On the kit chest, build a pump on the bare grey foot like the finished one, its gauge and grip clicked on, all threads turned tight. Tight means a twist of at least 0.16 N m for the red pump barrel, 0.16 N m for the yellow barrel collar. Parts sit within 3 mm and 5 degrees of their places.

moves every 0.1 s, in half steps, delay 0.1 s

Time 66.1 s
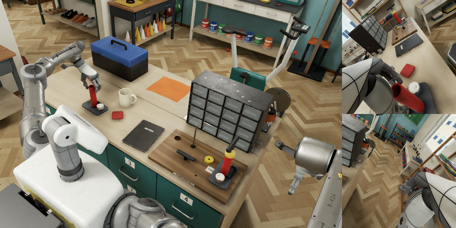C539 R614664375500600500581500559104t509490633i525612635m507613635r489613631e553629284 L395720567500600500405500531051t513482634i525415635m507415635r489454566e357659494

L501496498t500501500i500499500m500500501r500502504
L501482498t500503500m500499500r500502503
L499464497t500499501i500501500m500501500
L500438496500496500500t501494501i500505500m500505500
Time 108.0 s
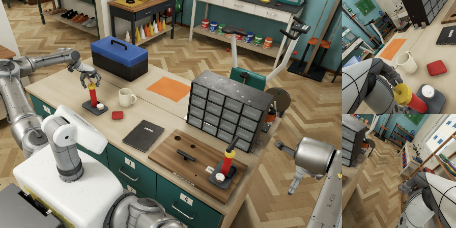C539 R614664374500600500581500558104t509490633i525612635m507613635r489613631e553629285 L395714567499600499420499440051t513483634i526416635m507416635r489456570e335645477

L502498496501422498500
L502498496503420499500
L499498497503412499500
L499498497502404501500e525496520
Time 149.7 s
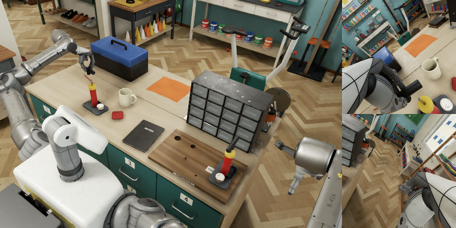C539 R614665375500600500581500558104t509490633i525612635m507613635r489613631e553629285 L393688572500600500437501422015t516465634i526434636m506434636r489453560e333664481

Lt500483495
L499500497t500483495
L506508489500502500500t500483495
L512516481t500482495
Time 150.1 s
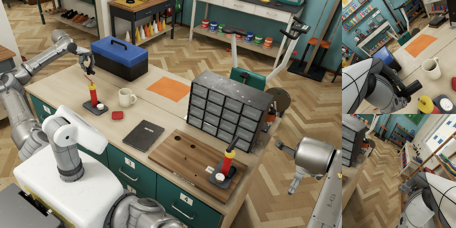C539 R614665375500600500581500558104t509490633i525612635m507613635r489613631e553629285 L394689571500600500437500422015t516465634i526434636m506434636r489453560e333664481

L514518478t500482494
L511520479t500482494
L507518486t500483494
L501518494t500483494
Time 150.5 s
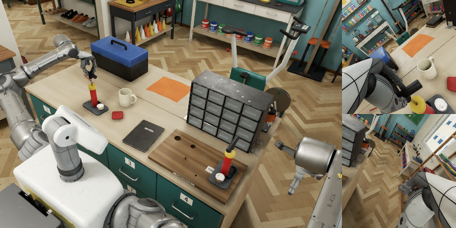C539 R614664375500600500581500558104t509490633i525612635m507613635r489613631e553629285 L396694568500600501437500423015t516465634i526434636m506434636r489453560e330664479

L498516499t500483494
L498518499t500483495
L499518497t500483495
L499514497t500483495i498510497
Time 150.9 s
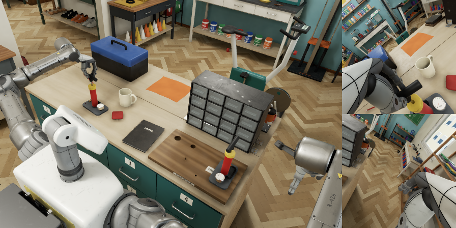C539 R614665375500600500581500558104t509490633i525612635m507613635r489613631e553630285 L396698568500600500437500423015t516465634i526434636m506434636r489453560e330665478

L499508497t500482495
Lt500482494
Lt500482494
Lt500482494
Lt500478492i499512495m500510495r500501500
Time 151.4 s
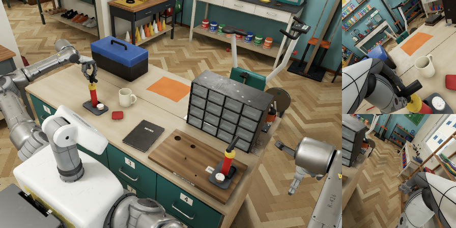C539 R614665375500600500581500558104t509490633i525612635m507613635r489613631e553630285 L396699568500600501437501423015t516465634i525434636m506434636r489453560e329666478

L496506498t503464483i497519492m499517491r500501501
L496514498t505454475i496525489m499522488
L498518499t505454474i496525489m499522488
L498524499t505454474m500523488r500500499
L497530501t505455475i499527488
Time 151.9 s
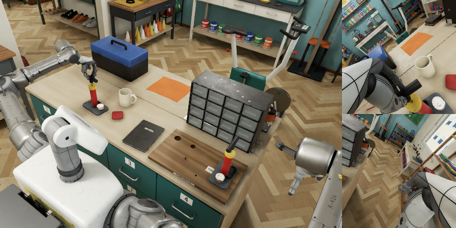C539 R615665374500600500581500558104t509490633i525612635m507613635r489613631e553629285 L397699567501600501436501423013t516463634i520434635m504435635r489454561e329666478

L496534503t506455474i504526489
L496534503t506455474
Lt506455474
Lt506455474
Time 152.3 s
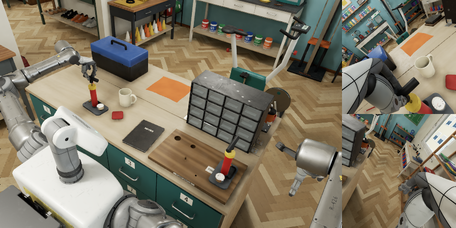C539 R615665374500600500581500558104t509490633i525612635m507613635r489613631e554630285 L397700567501600502436502423013t516463633i517433635m504436634r489454560e329666478

Lt506455475
L496532503t506457477i504525490m502520489r500499500
L496522503t504464483i505521492m502517492
L496510503t503470488i505518494m502514494
L497494501t503474490i503516495m503512495
L498476499t503476491i500514495m501512495
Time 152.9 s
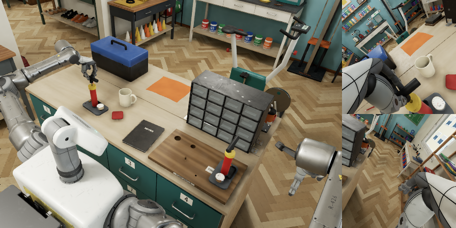C539 R615665374500600500581500558104t509490633i525612635m507613635r489613631e554630285 L396699568500600501437501423014t516464634i524434636m505435635r489453560e330666478

L497456496t503477492i499511496m500511495
L498444495t503478492
L498450495t503479493i498509497m499510495
L499466497m499510496
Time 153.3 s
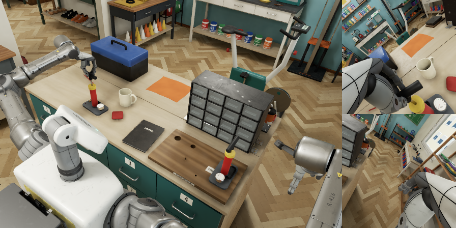C539 R614664375500600500581500558104t509490633i525612635m507613635r489613631e553629285 L396691568500600501437501423014t516465634i525435635m507434635r489453560e331664479

L500484500t504480494m499509496
L500494500i499508497
Lt505480494m500509496
Lt505481493
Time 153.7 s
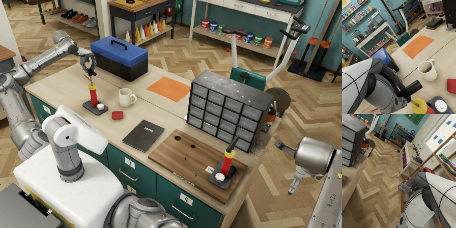C539 R614664375500600500581500558104t509490633i525612635m507613635r489613631e553630285 L396688568500600500437500423015t516465634i525434635m506434635r489453560e332663480

L497500496t505481494
L499512497t505481494
L499528497t506481494
L499538497500498500500t506481494
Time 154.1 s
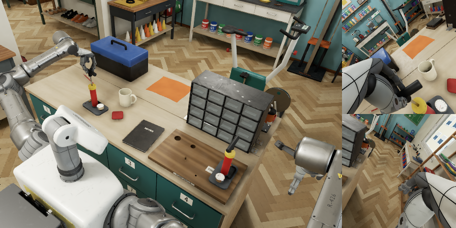C539 R614664375500600500581500558104t509490633i525612635m507613635r489613631e553629285 L396690568500600500437500423015t516465634i525434635m507434635r489453560e331664479

L499540497t506481494
L499534497t507481494
L499524497t505486496i499507498m499507497
L499512497t502495499i500502499m500503499
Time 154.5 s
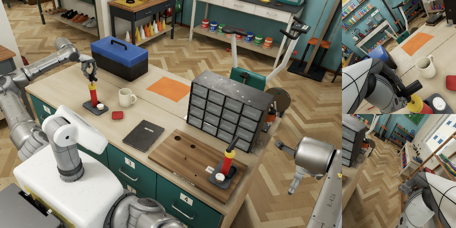C539 R614664375500600500581500558104t509490633i525612635m507613635r489613631e553629285 L396698568500600500437500422015t516465634i525434635m507434635r489453560e329666478

Lt500501500i500499500m500499500
hold
Lt500501500i500499500m500499500
Li500499500m500499500
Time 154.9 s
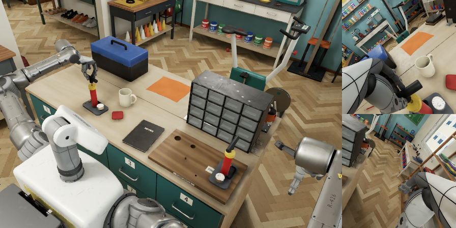C539 R614665375500600500581500558104t509490633i525612635m507613635r489613631e553629285 L396699568500600500437500422019t516467635i525432635m507432636r489453560e329666478

Lt500502500i500497500m500497500
Lt499507500i500494500m500493500r500502503
Lt499509499i500491500m500491500r500503507
Lt499507500i501494500m500494500r500503507
Lt500503500r500502507
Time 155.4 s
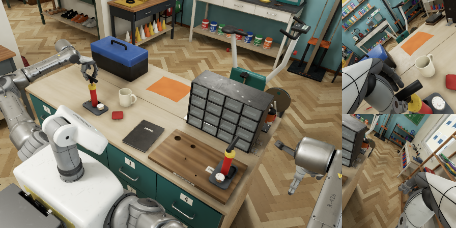C539 R614665375500600500581500558104t509490633i525612635m507613635r489613631e553630285 L396699568500600500437500422033t515474634i525425635m507425636r489456565e329666478

Lr500501505
hold
hold
L498480499t500502500i500497500m500497500
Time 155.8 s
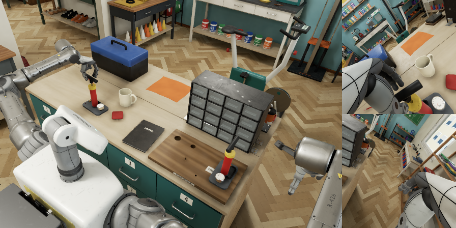C539 R614664375500600500581500558104t509490633i525612635m507613635r489613631e553629285 L396699568500600500437500422036t514476634i526424635m507423636r489457571e329666478

L496460498t500501500i500499500m500499500e505488503
L494434494t499504500i500496500m500496500e509476505
L485416490t499506500i500493500m500494500
L458418478t499509500i500490500m500490500
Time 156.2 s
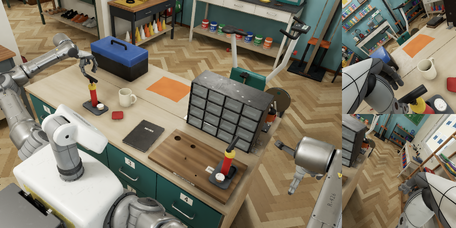C539 R614665375500600500581500558104t509490633i525612635m507613635r489613631e553629284 L395686567500600500437500422043t514479634i526420636m507419636r489457571e330661478

L432432466t498511500i500489500m500489500
L420446460t498511500i500489500m500489500
L421454461t499509500i500491500m500491500
L439466470
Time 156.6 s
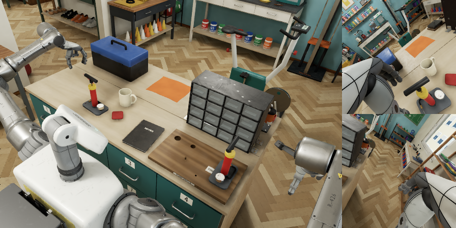C539 R614664374500600500581500558104t509490633i525612635m507613635r489613631e553629284 L379674559500600501437501422069t512492634i526406636m507406636r489457571e322651467

L461476479
L482488491
L495496497
hold
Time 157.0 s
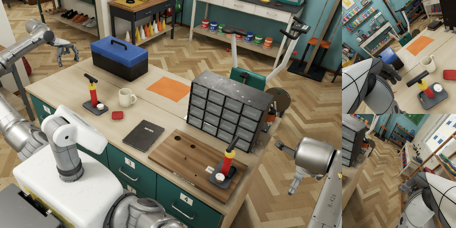C539 R615665375500600500581500558104t509490633i525612635m507613635r489613631e553629285 L374671557500600500437500422074t511494634i526404636m507404636r489457571e320647463

hold
L497498496
hold
L497498496
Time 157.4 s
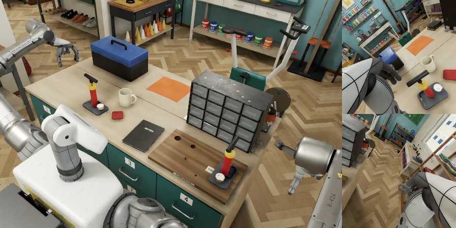C539 R614664375500600500581500558104t509490633i525612635m507613635r489613631e553629285 L374671557500600500437500422074t511494634i526404636m507404636r489457571e320647463

hold
hold
hold
hold
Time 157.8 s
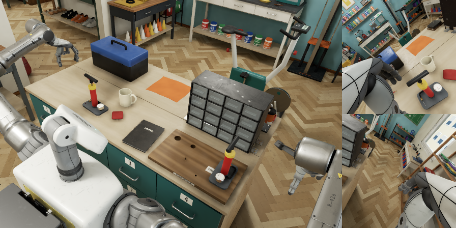C539 R614664375500600500581500558104t509490633i525612635m507613635r489613631e553629285 L374671557500600500437500422074t511494634i526404636m507404636r489457571e320647463

hold
hold
hold
hold
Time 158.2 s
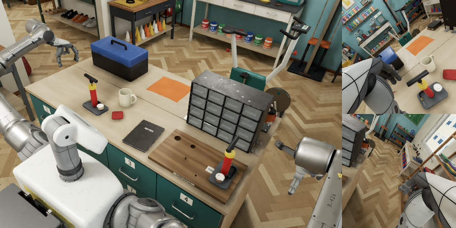C539 R614664375500600500581500558104t509490633i525612635m507613635r489613631e553629285 L374671557500600500437500422074t511494634i526404636m507404636r489457571e320647463

done
